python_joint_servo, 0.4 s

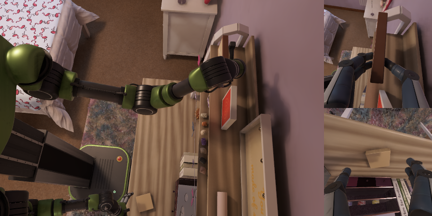R joints -13 -26 103 -43 -57 -68, 380 -205 109, 39 18 -90, -32 95 5, 126, tips 0 -72 146, 12 71 147, -12 71 147. L joints 0 68 79 150 98 -30, 734 359 763, -1 62 -78, 100 3 1, 16, tips 0 17 144, 12 -16 146, -12 -16 146. Torso joints 795. Camera 540 -133 1539, -3 35 -94, 100 9 0
right.servo_j([-0.220, -0.458, 1.801, -0.744, -0.997, -1.195])
right.gripper.move(0.126)
right.move_thumb(0.000, -0.072, 0.146)
right.move_index(0.012, 0.071, 0.147)
right.move_middle(-0.012, 0.071, 0.147)
left.servo_j([-0.006, 1.180, 1.377, 2.615, 1.714, -0.532])
left.gripper.move(0.016)
left.move_thumb(0.000, 0.017, 0.144)
left.move_index(0.012, -0.016, 0.146)
left.move_middle(-0.012, -0.016, 0.146)
torso.move(0.795)

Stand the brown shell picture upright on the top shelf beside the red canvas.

right.servo_j([-0.236, -0.401, 1.650, -0.844, -0.945, -1.102])
right.move_index(0.012, 0.070, 0.147)
left.servo_j([0.018, 1.185, 1.263, 2.701, 1.633, -0.468])
left.gripper.move(0.001)
left.move_thumb(0.000, -0.006, 0.134)
left.move_index(0.012, 0.005, 0.137)
left.move_middle(-0.012, 0.004, 0.138)
